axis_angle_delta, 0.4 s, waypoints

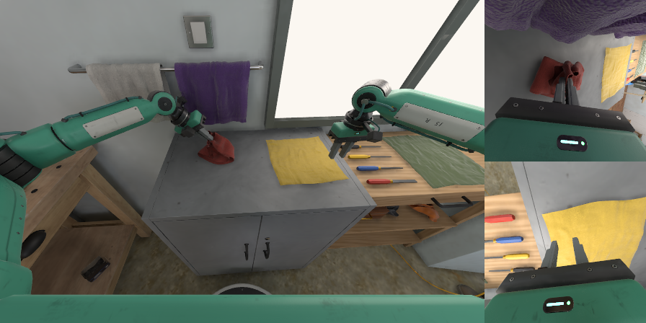R 559 -338 983, -1 1 -100, -14 99 1, 30. L 662 134 976, 19 -56 -80, -19 -82 53, 3. Base. Head 0 45. Camera 137 0 1372, 70 0 -71, 0 -100 0

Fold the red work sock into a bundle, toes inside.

right position: 0.0 -0.1 -0.1; rotation: -0.14 0.20 0.97 0.3
left position: 1.5 3.2 -3.3; rotation: -0.86 -0.10 -0.49 8.7; gripper: 0.2
base: 0.0 0.0 0.0
